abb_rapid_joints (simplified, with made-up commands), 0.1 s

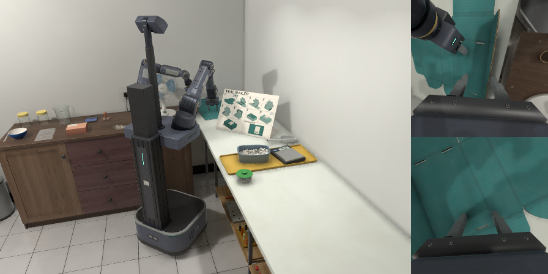R joints -17 63 -10 77 -14 22 -2, 635 -52 18, 36 16 -92, 40 -92 0, 60. L joints 18 56 46 85 -61 52 -90, 587 82 112, 24 -25 -94, -65 67 -35, 54. Torso joints 579. Base. Camera -1538 -1284 935, 77 47 -43, 50 -86 -4
T_ROB_R: MoveAbsJ [-16.6,63.2,-10.2,77.1,-14.2,22.0,-1.5], v10, fine, tool0;
T_ROB_R: g_MoveTo 60.1;
T_ROB_L: MoveAbsJ [18.3,55.8,45.9,85.2,-60.9,51.6,-89.7], v10, fine, tool0;
T_ROB_L: g_MoveTo 54.3;
Set_torso [579.3];
Set_base [0.0,0.0,0.0];

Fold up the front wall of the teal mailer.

T_ROB_R: MoveAbsJ [-16.4,64.2,-10.2,76.8,-14.3,22.2,-1.6], v80, fine, tool0;
T_ROB_R: g_MoveTo 60.2;
T_ROB_L: MoveAbsJ [18.2,55.9,46.0,84.9,-60.7,51.8,-89.8], v20, fine, tool0;
Set_base [-0.2,-0.1,0.0];
